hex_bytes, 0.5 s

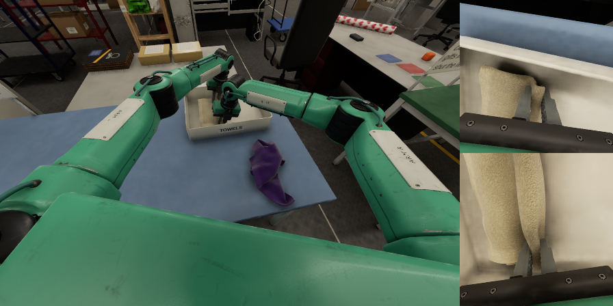R -42 514 529, -28 95 11, 94 25 23, 12. L -78 516 703, -23 97 -2, 95 23 20, 15. Base. Head 10 55. Camera 543, 0 82 57, 100 0 0

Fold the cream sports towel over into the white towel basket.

8137AE768800800800F1880A7B17657F8806807EE2800800800800800
